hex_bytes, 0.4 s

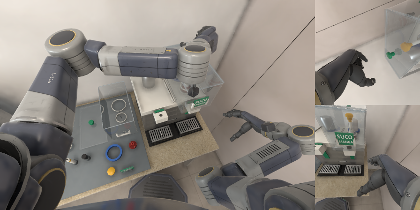R 322 565 249, -50 87 2, 3 0 100, 96, tips 15 -12 123, 21 106 124, 4 106 125, -13 107 122, -28 104 102. L 127 288 448, -29 35 89, -95 0 -31, 42, tips 15 -8 124, 15 -86 125, 6 -43 74, -10 -40 66, -21 -39 59. Base. Head 6 57. Camera 821, 0 84 54, 100 0 0

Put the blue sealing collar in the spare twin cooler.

7FD8068028008008000008008008008008008008008008008008008008008008008017FA8088008008004717FF8BB7FB8417488027E56A2A1F7E7728A047FE7C2967800800800800800
